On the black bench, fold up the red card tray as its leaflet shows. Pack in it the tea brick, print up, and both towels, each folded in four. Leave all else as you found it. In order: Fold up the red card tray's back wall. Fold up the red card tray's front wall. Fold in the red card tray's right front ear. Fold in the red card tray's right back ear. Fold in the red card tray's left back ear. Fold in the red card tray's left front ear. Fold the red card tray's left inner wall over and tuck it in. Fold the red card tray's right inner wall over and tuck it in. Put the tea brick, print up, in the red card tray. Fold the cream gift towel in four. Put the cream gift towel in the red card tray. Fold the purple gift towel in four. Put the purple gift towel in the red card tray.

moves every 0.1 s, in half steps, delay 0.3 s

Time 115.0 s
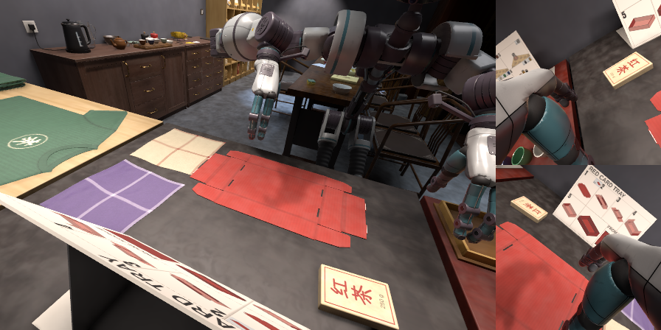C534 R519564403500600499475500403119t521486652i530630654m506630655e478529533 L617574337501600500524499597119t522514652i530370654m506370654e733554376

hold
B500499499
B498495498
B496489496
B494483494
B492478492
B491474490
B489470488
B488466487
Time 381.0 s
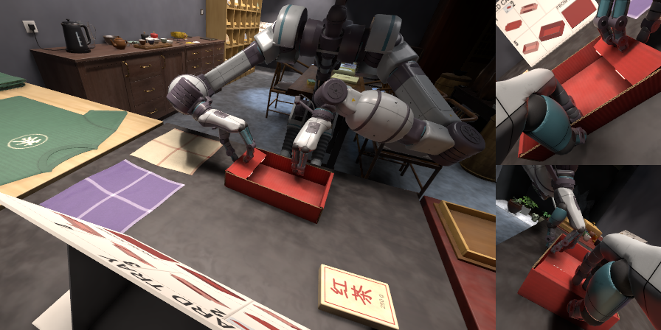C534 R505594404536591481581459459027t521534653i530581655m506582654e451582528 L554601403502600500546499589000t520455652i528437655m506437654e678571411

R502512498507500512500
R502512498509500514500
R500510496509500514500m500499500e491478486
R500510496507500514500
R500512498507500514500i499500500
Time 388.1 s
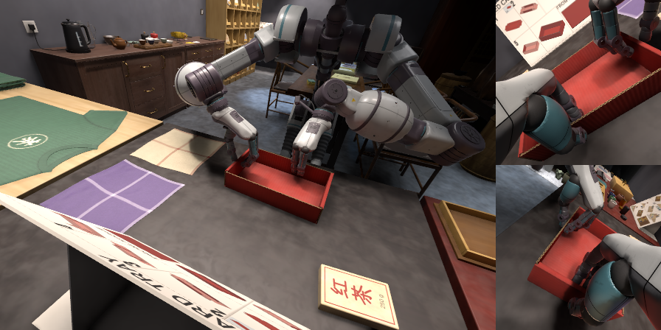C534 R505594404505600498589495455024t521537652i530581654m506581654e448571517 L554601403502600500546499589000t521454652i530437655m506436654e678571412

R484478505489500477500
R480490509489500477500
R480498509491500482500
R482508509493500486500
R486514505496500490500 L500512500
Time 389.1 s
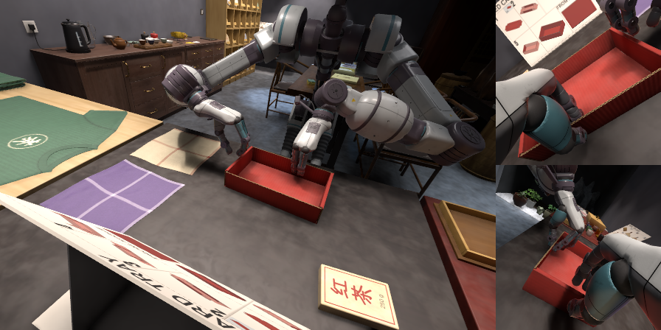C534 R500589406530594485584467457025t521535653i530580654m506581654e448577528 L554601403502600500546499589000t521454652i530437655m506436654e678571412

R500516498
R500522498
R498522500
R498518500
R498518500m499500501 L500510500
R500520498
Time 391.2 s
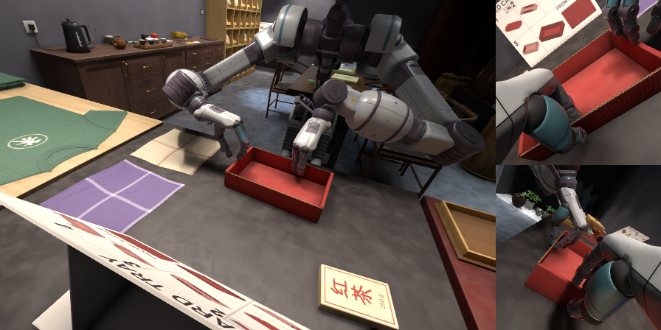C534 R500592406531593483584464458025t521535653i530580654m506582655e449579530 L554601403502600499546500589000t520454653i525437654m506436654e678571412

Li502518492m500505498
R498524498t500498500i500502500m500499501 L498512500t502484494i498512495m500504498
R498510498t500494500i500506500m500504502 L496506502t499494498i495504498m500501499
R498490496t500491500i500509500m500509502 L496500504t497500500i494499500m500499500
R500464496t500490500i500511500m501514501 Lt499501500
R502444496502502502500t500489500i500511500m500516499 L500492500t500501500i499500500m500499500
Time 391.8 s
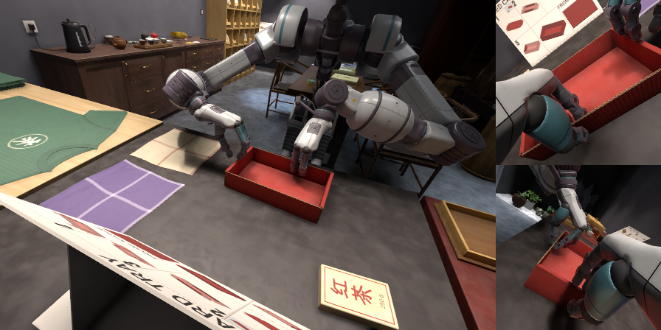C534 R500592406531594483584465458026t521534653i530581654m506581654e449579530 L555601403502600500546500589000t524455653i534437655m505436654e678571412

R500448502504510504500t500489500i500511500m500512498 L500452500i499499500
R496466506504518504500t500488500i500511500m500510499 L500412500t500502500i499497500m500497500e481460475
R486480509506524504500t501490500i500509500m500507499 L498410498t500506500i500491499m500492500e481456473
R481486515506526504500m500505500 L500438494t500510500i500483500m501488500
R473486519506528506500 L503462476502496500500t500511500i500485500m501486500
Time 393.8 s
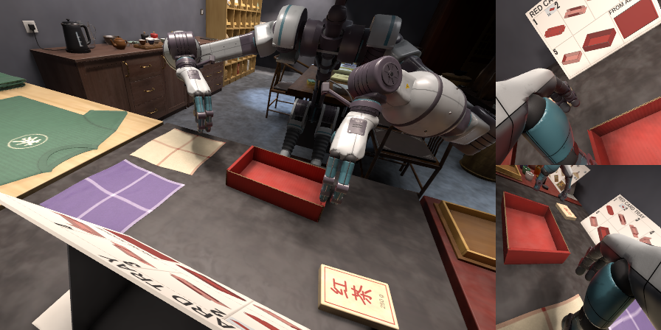C534 R468576425505599488535487407075t521510653i530605654m506606654e434551564 L561579354501600501536498593105t521507653i530381655m506381654e678555404

R439506527508526502500 L504510418498496500500t500498500e480488491
R439506527508526502500 L502510420498496500500e476490491
R435506527506526502500 L504510422498496502500e476494493
R433506529506526502500 L504514426498496502500
R431508529508526502500 L503516430498496500500
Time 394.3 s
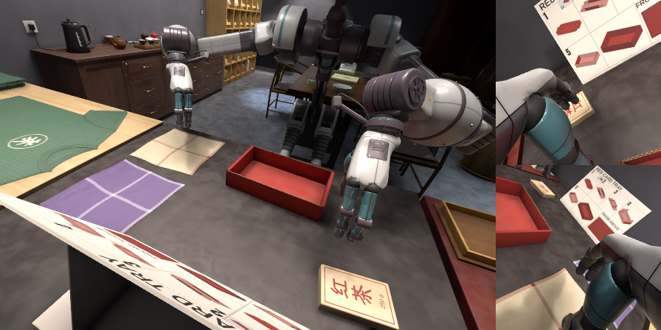C534 R452577432501600494510494401075t521510653i530605654m506606654e433543572 L563581331501600502532498595109t521507653i530377655m506378654e673553402

R431508529508526502500 L503518434498496500500
R433508527506524502500 L501522440498496500500
R439508525506522502500 L503528446
R453508520506518502500 L502540454
R465506514504512500500 L502550462
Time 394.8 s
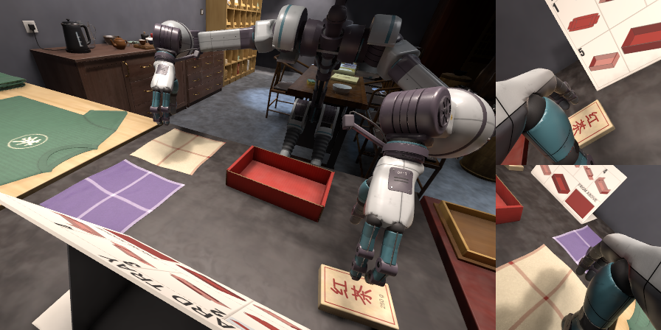C534 R436578439499600499490499400075t521510653i530605654m506606654e433536579 L564585315501600502529498596109t521507653i530377655m506378654e666552400

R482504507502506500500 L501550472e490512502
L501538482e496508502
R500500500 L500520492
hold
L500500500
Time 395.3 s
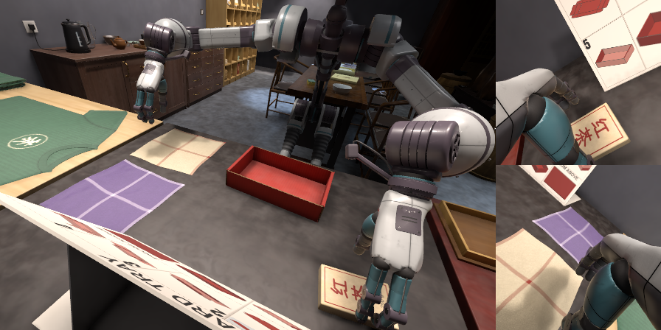C534 R427580443499600503479502402075t521510653i530605654m506606654e433534581 L564595305501600502528498596109t521507653i530377655m506378654e662554400

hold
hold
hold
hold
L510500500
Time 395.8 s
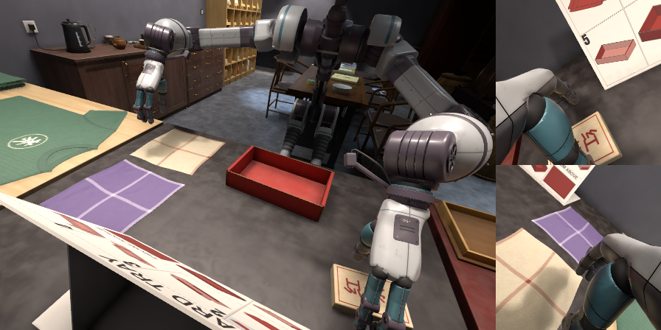C534 R427580443499600503479502402075t521510653i530605654m506606654e433534581 L564597304501600501528499596109t521507653i530377655m506378654e661554401

L522502501498498500500
L534502502
L540502504
L542502502500500502500
L538502502
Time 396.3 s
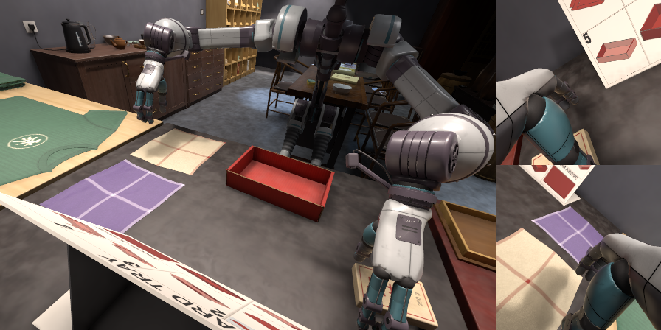C534 R427580443499600503479502402075t521510653i530605654m506606654e433534581 L567597304501600500528500596109t521507653i530377655m506378654e665555401

L532504502
L528506503500498500500
L524518503
L520526501
L512532501
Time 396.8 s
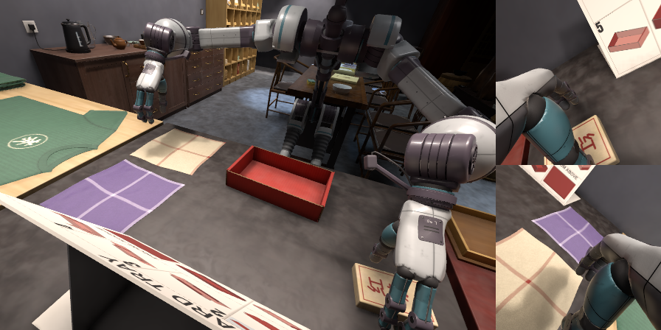C534 R427580443499600503479502402075t521510653i530605654m506606654e433534581 L576597305500600500528500596109t521507653i530377655m506378654e673556403

L506530500e508506504
L500526500
L500516500
L500510500
hold
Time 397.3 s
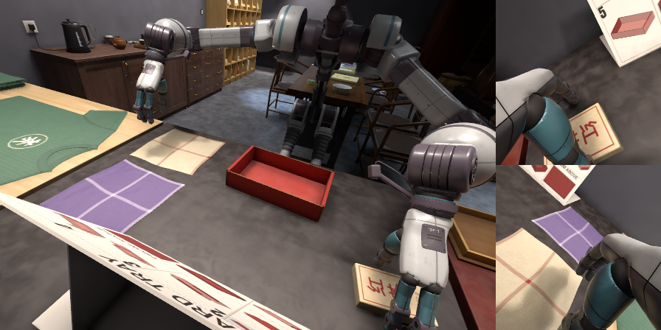C534 R427580443499600503479502402075t521510653i530605654m506606654e433534581 L580604306500600500527500596109t521507653i530377655m506378654e675558405

hold
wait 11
L508500500
L516502503
L522502503
L520502503
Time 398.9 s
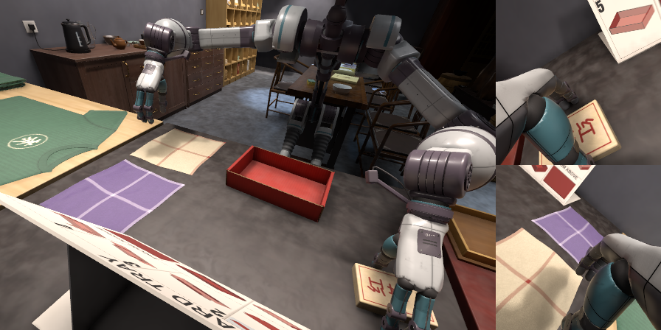C534 R427580443499600503479502402075t521510653i530605654m506606654e433534581 L580605306500600500527500596109t521507653i530377655m506378654e676559405

L512500501
hold
hold
Lt500498500m500502500
Lt500495500i500504500m500505500
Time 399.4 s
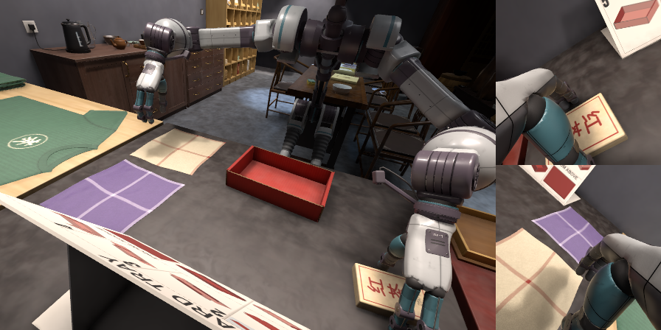C534 R427580443499600503479502402075t521510653i530605654m506606654e433534581 L584606306500600500527500596109t521507653i530377655m506378654e679559406

Lt500495500m500505500
Lt500495500i500503500m500505500
Lt500495500i500503500m500505500
Lt500495500i500503500m500505500
Lt500495500i500503500m500505500
Lt499500500i500503500m500505500
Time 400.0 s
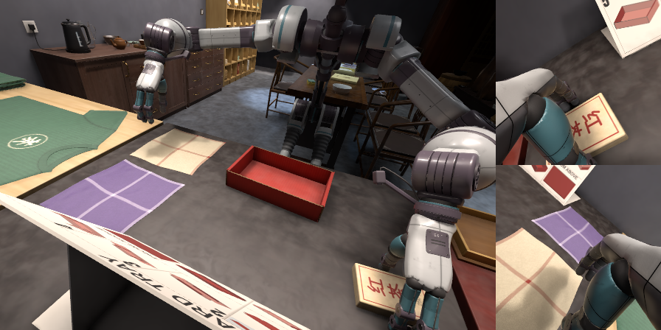C534 R427580443499600503479502402075t521510653i530605654m506606654e433534581 L584606306500600500527500596096t522500653i530382655m506384654e679559406

Lt500501500i500503500m500505500
Li500503500m500505500
Li500503500m500505500
Li500503500m500505500
Li500503500m500500501
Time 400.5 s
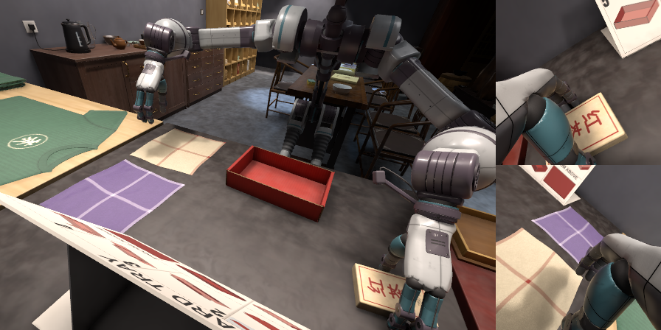C534 R427580443499600503479502402075t521510653i530605654m506606654e433534581 L584606306500600500527500596088t521498653i530387655m506392654e679559406

Li500503500m500499500
Li500503500
Li500503500
Li500504500
hold
Li500504500
Lt500495501i500501500m500502500
Lt500487501i500506500m500504500
Lt501479500i500511499m500507499
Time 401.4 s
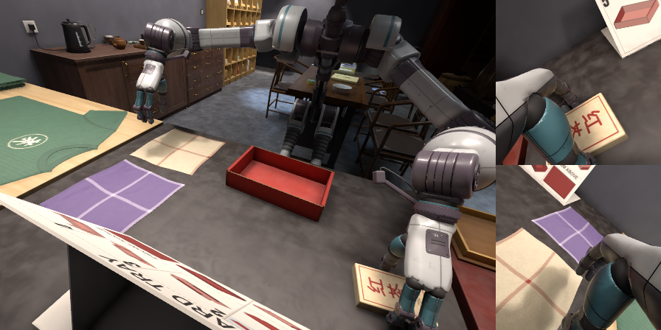C534 R427580443499600503479502402075t521510653i530605654m506606654e433534581 L584606306500600500527500596083t522498653i530395655m506394654e679559406

Lt501478500i500513499m500507499
Li500514499m500508499
Lt501479499
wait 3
L502494500
L500486500
L500468502
L498452504
L496430510
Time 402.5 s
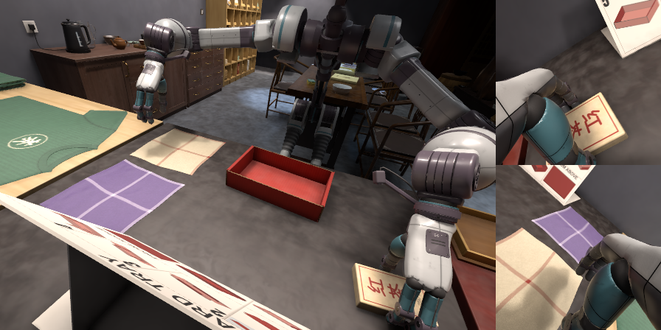C534 R427580443499600503479502402075t521510653i530605654m506606654e433534581 L584605306500600500527500596079t522495653i530396655m506395654e679559406

L491420516500502500500e504468490
L489428521500508500500e508468492
L489446525500516500500
L486460531500524500500
L484464535500528500500
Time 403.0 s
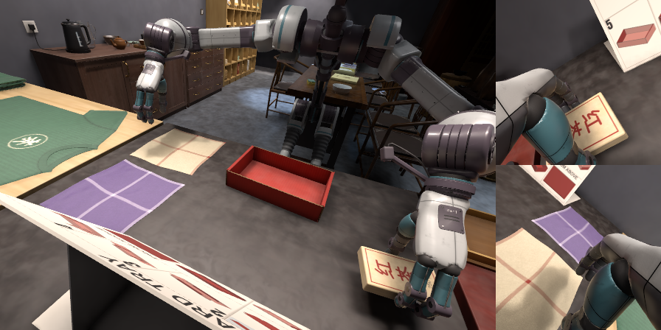C534 R427580443499600503479502402075t521510653i530605654m506606654e433534581 L582588309500600499530501595079t522495653i530396655m506395654e680553404

L484466541502530500500
L484470547502532500500
L484474551502532500500
L481476555500532500500
L481480555500532500500
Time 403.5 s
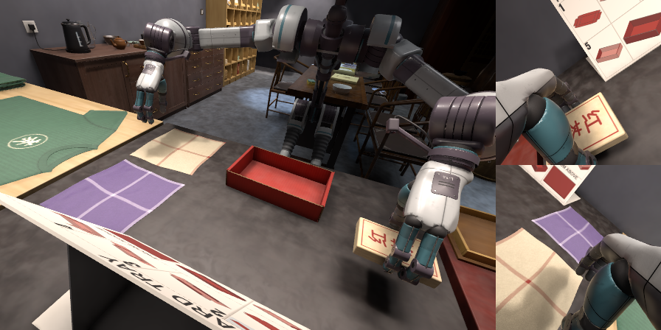C534 R427580443499600503479502402075t521510653i530605654m506606654e433534581 L579581318500600499550501586079t522495653i530396655m506395654e685550405

L479484555502532500500
L479490555502532500500e512494503
L479492553502532500500
L480496549502532500500
L478498547502532500500
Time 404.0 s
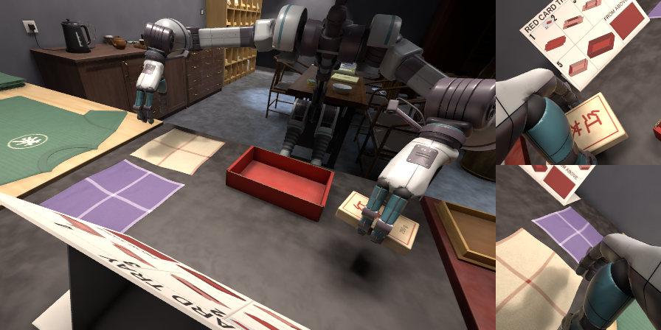C534 R427580443499600503479502402075t521510653i530605654m506606654e433534581 L574577331500600499572501569079t522495653i530396655m506395654e688550406

L478500547502532500500
L476500549502532500500
L476500549502530500500
L474502549500530500500
L476502549500532500500t499479500
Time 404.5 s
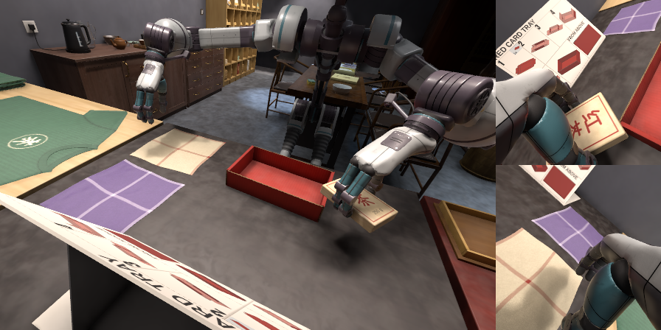C534 R427580443499600503479502402075t521510653i530605654m506606654e433534581 L567576345500600499590501544079t522495653i530396655m506395654e689550406

L474500549502532500500
L474500547502532500500
L474500547500532500500e484498493
L476502547500532500500
L476500547500532500500
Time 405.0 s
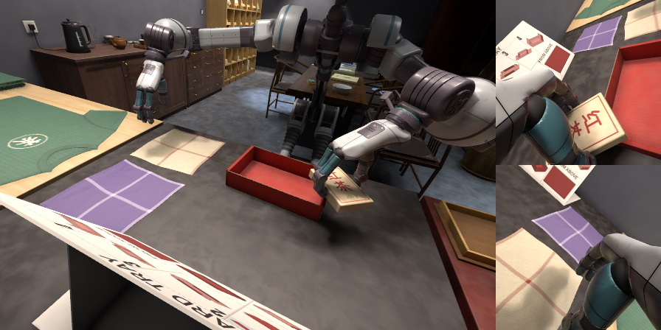C534 R427580443499600503479502402075t521510653i530605654m506606654e433534581 L562577356500600499598501521079t521495653i530396655m506395654e685552406

L476504547502532500500
L476504547502530498500
L478504545502530498500t502479500
L480502545500532500500
L482506545500532500500
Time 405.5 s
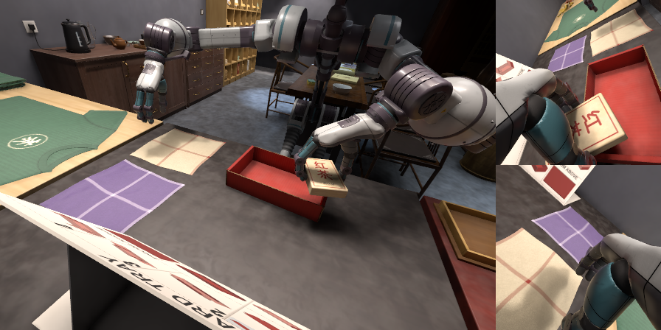C534 R427580443499600503479502402075t521510653i530605654m506606654e433534581 L555578368500600499600500493079t521495653i530396655m506395654e681554405

L484514543500532500500
L484526539500528500500
L488540533500526498500
L493540528502520498500
L495530520502514500500
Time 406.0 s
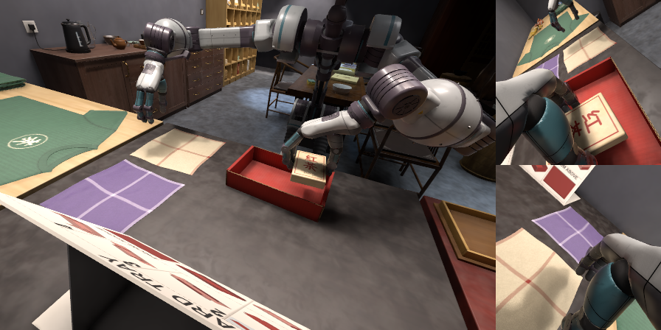C534 R427580443499600503479502402075t521510653i530605654m506606654e433534581 L551581378499600499594500466079t522495653i530396655m506395654e675557404

L496516510500508500500
L498504504
hold
hold
hold
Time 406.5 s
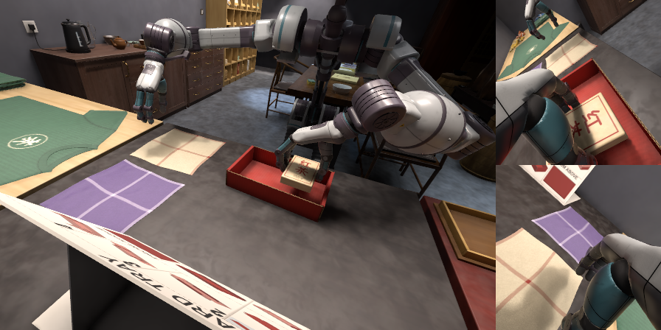C534 R427580443499600503479502402075t521510653i530605654m506606654e433534581 L549588383500600499590500456079t522495654i530396655m506395654e673560405

L502508500
L502522500e504502502
L502538500
L500546500
L502550502
L502544502
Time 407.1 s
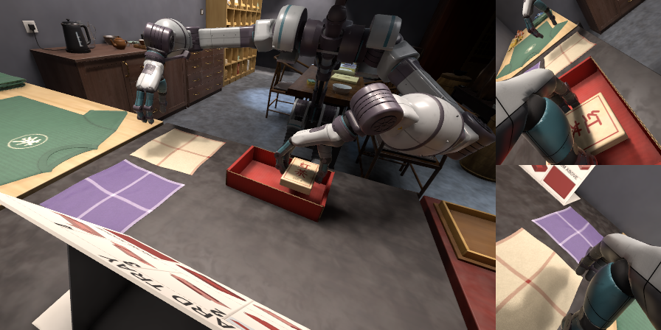C534 R427580443499600503479502402075t521510653i530605654m506606654e433534581 L550592383500600499590500456079t522495654i530396655m506395654e674561405

L500532500
L500522502
L500510500
hold
hold
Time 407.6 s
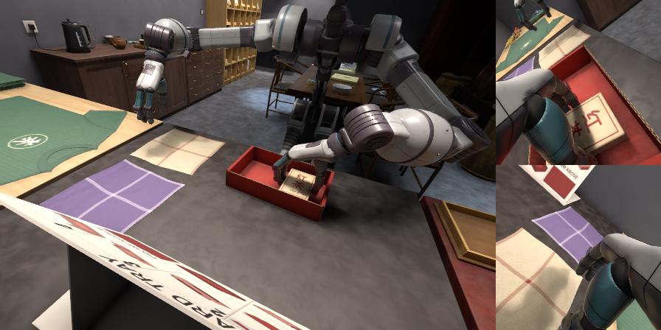C534 R427580443499600503479502402075t521510653i530605654m506606654e433534581 L550602383500600500590500456079t522495654i530396655m506395654e674565408

hold
L500500502
L500502500
L500504500
L500506500
L500506502
L500506500
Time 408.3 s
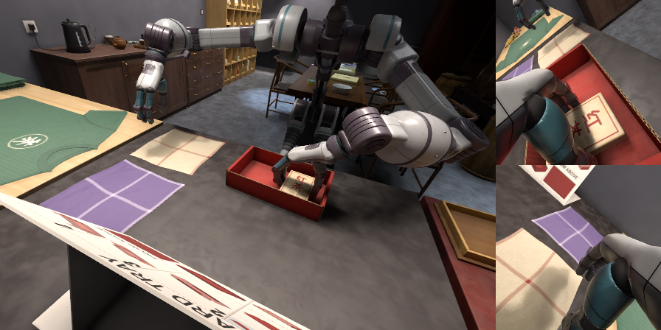C534 R427580443499600503479502402075t521510653i530605654m506606654e433534581 L550603383500600499590500456079t522495654i530396655m506395654e674566408

L500504500
L500506500
L500506500
L500498500
hold
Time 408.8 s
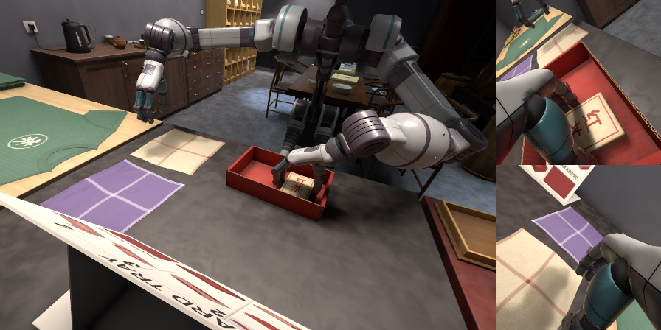C534 R427580443499600503479502402075t521510653i530605654m506606654e433534581 L550605383500600499590500456079t522495653i530396655m506395654e674567408

hold
hold
hold
hold
L500500500t501483500i499511499m501506499
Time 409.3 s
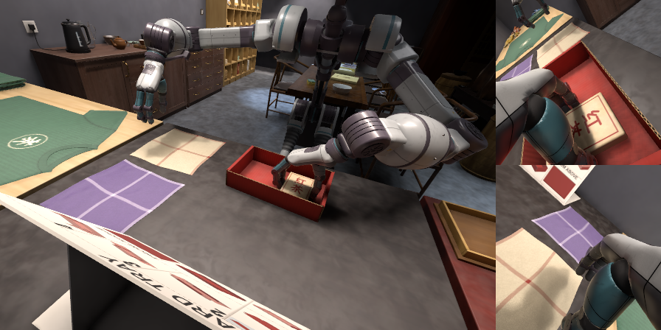C534 R427580443499600503479502402075t521510653i530605654m506606654e433534581 L550605383500600499590500456080t522496653i530396655m506395654e674567408

Lt500494500i500504500m500502500
Lt500501500i500499500m500499500
hold
Li500499500m500499500
Lt500500501i500499500m500499500
Lt500502500i500497500m500497500
Lt500506500i500491500m500492500
Lt500507500i500490500m500490500
Lt500504500
Lt500499500
hold
Lt500497500
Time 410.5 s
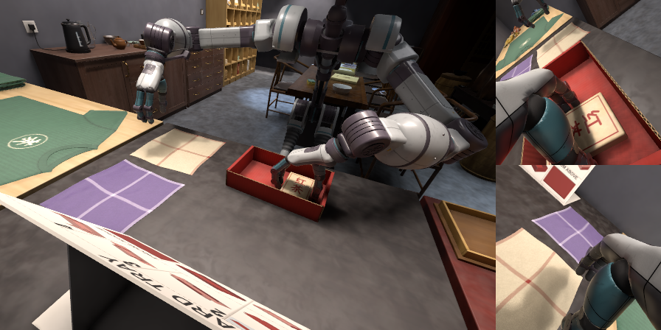C534 R427580443499600503479502402075t521510653i530605654m506606654e433534581 L550605383500600499590500456100t521505654i530384655m506384655e674567408

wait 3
L500488500
L500476500
L500456500
L500444502
L496426504502494500500
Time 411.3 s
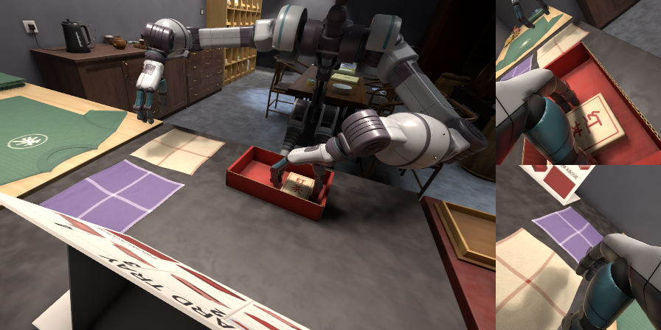C534 R427580443499600503479502402075t521510653i530605654m506606654e433534581 L550603383500600499590500456097t522501654i530383655m506383654e674566408

L488420509502486500500
L471424519502478500500
L459438528500472500500e485474485
L452462532500468500500
L453480530500466500500
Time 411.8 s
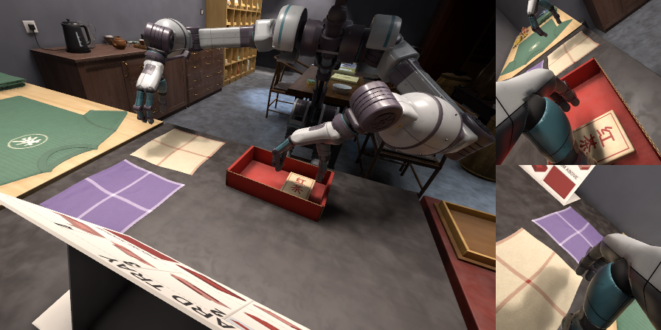C534 R427580443499600503479502402075t521510653i530605654m506606654e433534581 L547585384500600500593500464097t522501654i530383655m506383654e673560405

L451492530500466502500
L451494530500466502500
L449494530500466502500
L449496530500466500500
L444496531500466500500
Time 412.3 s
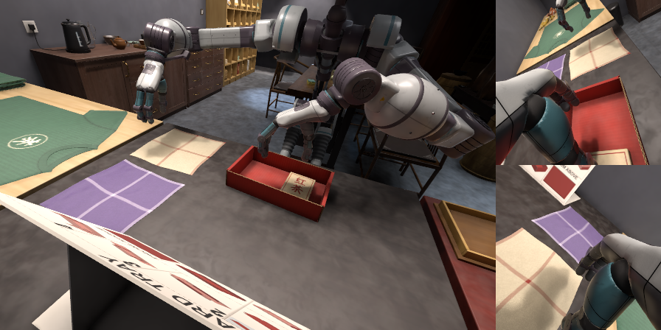C534 R427580443499600503479502402075t521510653i530605654m506606654e433534581 L535580392500600500600500492097t522501654i530383655m506383654e667558403

L445498529500466500500
L442498531500466502500e448502495
L442498531498466502500
L442498533498466500500
L440498535498466500500
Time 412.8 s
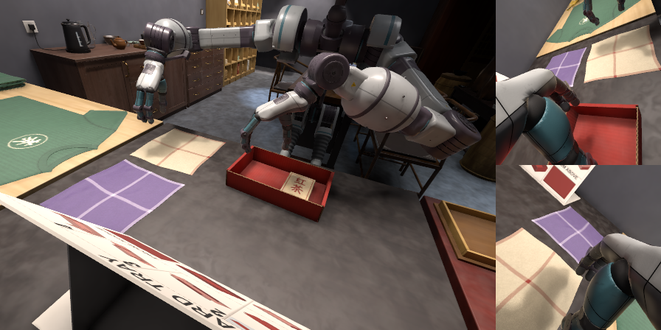C534 R427580443499600503479502402075t521510653i530605654m506606654e433534581 L521579399500600501597500522097t522501654i530383655m506383654e655559402

L436500535500466500500
L434504535500468502500
L434506535498468500500
L432510537498466500500
L428514539498466500500e405504519
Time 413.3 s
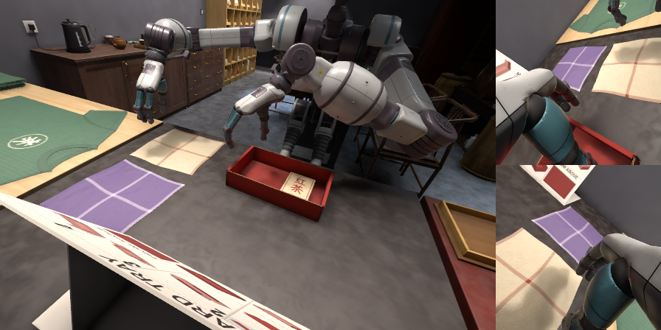C534 R427580443499600503479502402075t521510653i530605654m506606654e433534581 L504579408500600501585500552097t522501654i530383655m506383654e637561402

L426520538498466500500e405504523
L424524538498466500500e402506529
L424528540500466500500e400510537
L426528538500468500500e406510540
L434526535498472500500e414506540
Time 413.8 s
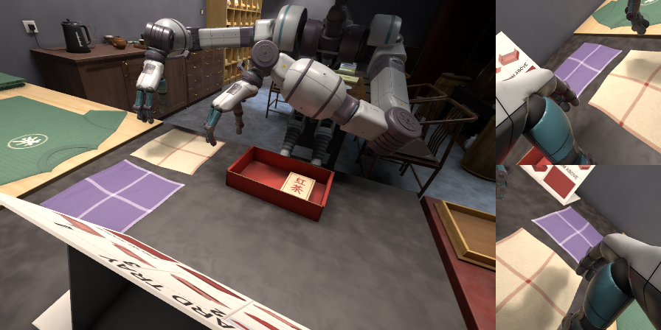C534 R427580443499600503479503402075t521510653i530605654m506606654e433534581 L488582417500600500568500574097t522501654i530383655m506383654e613563408

L447522527498478500500
L461516520498484500500
L479510511
L494504504
L500500500500500500500
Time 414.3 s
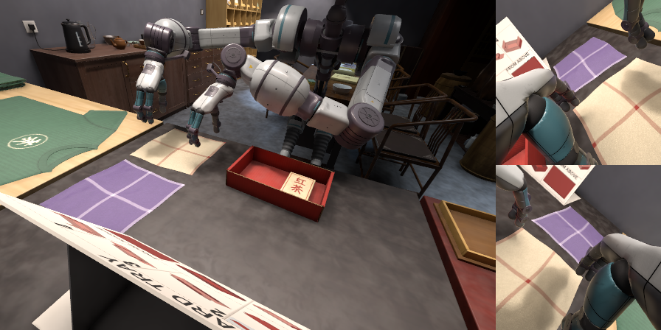C534 R427580443499600503479502402075t521510653i530605654m506606654e433534581 L473588424500600500550500587097t522501654i530383655m506383654e594565417

hold
L500500500
R500506500t500504500i500496500m500497500 L500504500t500499500i500503500m500503500
R500516500t500505500i500494500m500495500 L500512500t500495500i500507500m500507500
R500528502t500505500m500495500 L502520500t500492500i500510500m500510500
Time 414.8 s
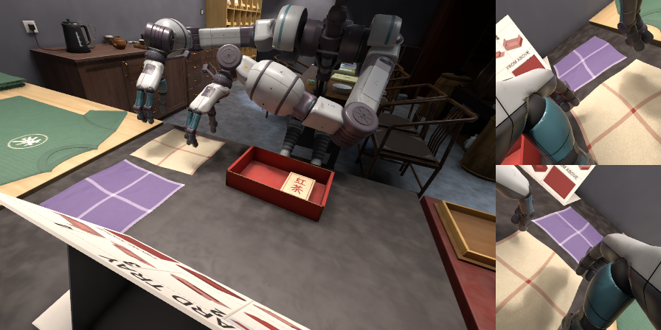C534 R427580443499600503479502402075t521510653i530605654m506606654e433534581 L472588425500600500549500587097t522501654i530383655m506383654e593565417

R498540502498502500500t500502500i500498500m500499500 L502528500t500491499i500511500m500511500
R496548502t500509499i500494500m500497499 L500530502t499491499i500510500m500511500
R496550502t500502500i500499500m500498500 L500532502t499491500i500505500m500505500
R498550504498500498500t500506500i500496500m500497500 L500532502t500496500i500504500m500504500e506510502
R500548504t500497500i500503500m500500501 L500534500t500496500
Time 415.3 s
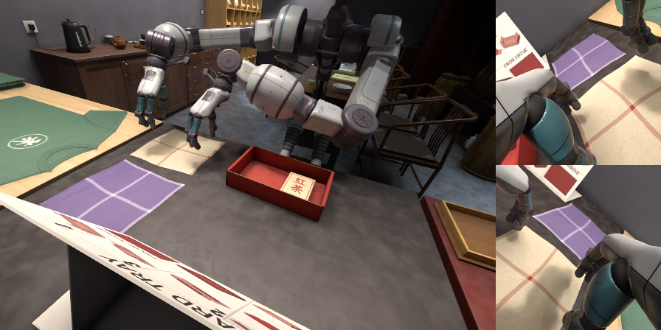C534 R426589443499600502478502402059t522519653i530597654m506600654e433535582 L472594425500600500549500587070t521489653i530398655m506398655e594568418

R498546502498502500500 L500532502t500499500
R498542502498502500500m500501500 L500528502t500491499i500507499m500504499
R498538502 L502524502t500499500i500501500m500501500
R498528502498500500500 L500518500i500499500
R500518500 L500512500
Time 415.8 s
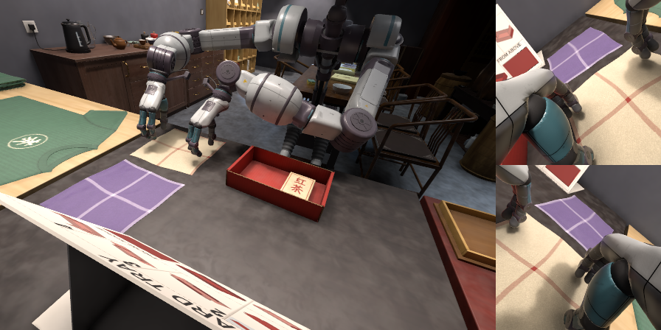C534 R426600444500600501477501403062t522517653i530599654m506599655e434537583 L472602426500600500549500587057t521481653i530404654m506402654e595571419

Lt500501500i500498500m500499500
hold
hold
hold
R500502500 L500502500
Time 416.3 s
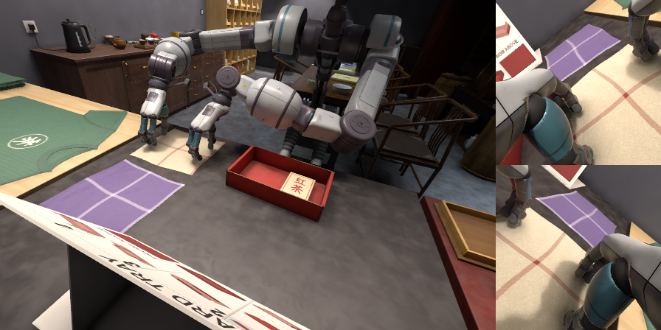C534 R426603444500600500477500403062t521517653i530599654m506600655e434538583 L472604426500600500549500587062t521483653i530401654m506401654e596572420

R500506500 L500506500
R500508500 L500508500
R500508500 L500508500
R500506500 L500506500
R500508500 L500508500
R500508500 L500508500
R500508500 L500508500
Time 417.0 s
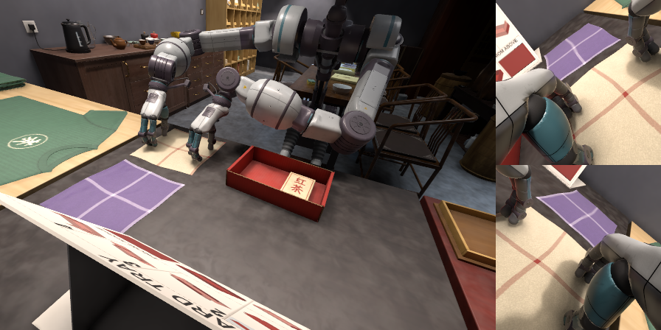C534 R426605444500600500477500403062t521517653i530599654m506600655e434538583 L472605426500600500549500587062t521483653i530401654m506401654e596573420

hold
R500508500t500500501
hold
Ri500500501
hold
Lt500501500
Rm499500501
Lt500501501
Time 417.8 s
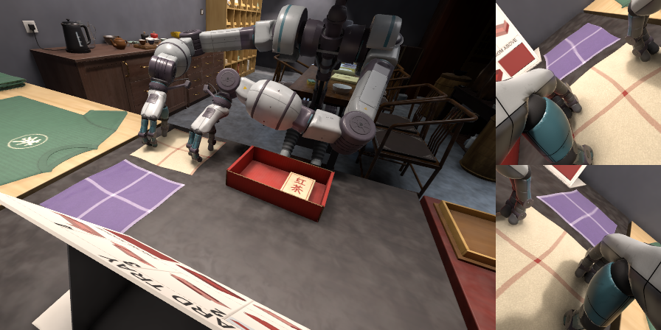C534 R426605444500600500477500403062t521517654i530599655m506600654e434539583 L473606426500600500549500587062t521483653i530401654m506401654e596573420

Ri500500499
Rt500503500i500496500m500496500 Lt500497500i500503500m500503500
Rt500505500i500495500m500494500 L500510498t500495500i500505500m500505500
Ri500495500
R498508500i500494500m500494500 L500508498t500495500i500505500m500505500
Rt500505500i500494500m500494500 Li500505500m500504500
Ri500495500m500495500 Lt500495500i500505500m500504500
Rt500505500i500494500m500495500 Li500505500m500504500
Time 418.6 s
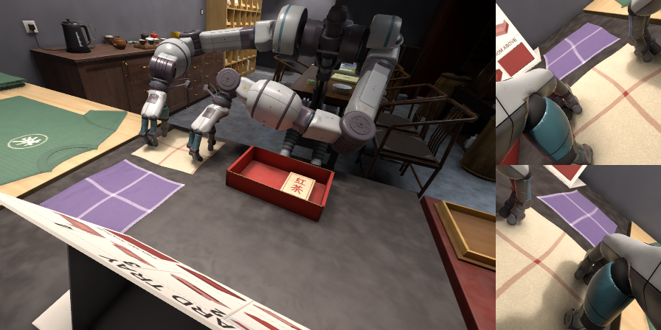C534 R426605444500600500477500403054t521519654i530593655m506593655e434539583 L473606426500600500549500587054t521481654i530406655m506405654e596573420

Rt500506500i500494500m500495500 Lt500495499i500505500m500504500
Rt500506500i500494500m500495500 Lt500494499i500505500m500504500
Rt500507500i500494500m500495500 Li500505500m500504500
Rt500508499i500494500m500495500 Lt500496500i500505500m500504500
Rt500508499i500494500m500495500 Lt500496500i500505500m500504500
